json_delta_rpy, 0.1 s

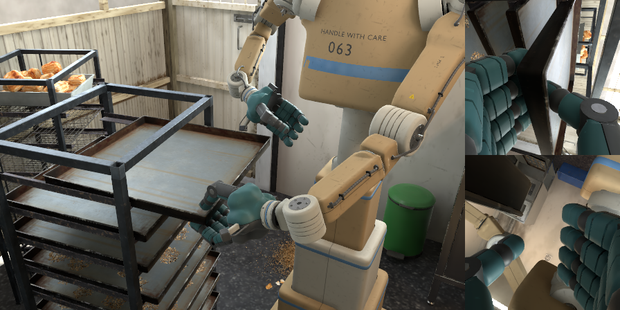R 100 -190 1086, 31 90 -31, -89 17 -42, 45, tips 0 -37 180, 43 33 184, 14 33 184, -14 33 184, -43 33 184. L 546 -186 1045, -12 -95 -30, -4 -29 95, 3, tips 0 5 177, 43 -24 183, 14 -24 183, -14 -24 183, -43 -24 183. Camera 1223 301 1594, -76 -47 -44, -53 85 0

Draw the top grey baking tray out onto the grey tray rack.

{"right": {"position": {"x": -6.2, "y": -1.0, "z": 5.2}, "rotation": {"roll": -1.2, "pitch": 1.7, "yaw": 3.6}}, "left": {"position": {"x": -0.6, "y": 1.1, "z": 0.0}, "grip": 0.00, "index": {"index_x": 0.0, "index_y": 0.9, "index_z": -0.2}, "middle": {"middle_x": 0.0, "middle_y": 0.9, "middle_z": -0.2}, "little": {"little_x": 0.0, "little_y": 0.9, "little_z": -0.2}}}
